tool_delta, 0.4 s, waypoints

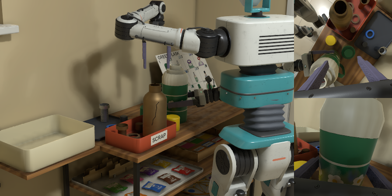R 115 632 2169, -98 18 6, 6 0 100, 123. L 45 443 2103, 0 100 0, -100 0 -5, 94. Base. Camera 725, 0 27 96, 100 0 0

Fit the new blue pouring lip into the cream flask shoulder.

R501500500500500500490 L537593567499500438500 B500500500
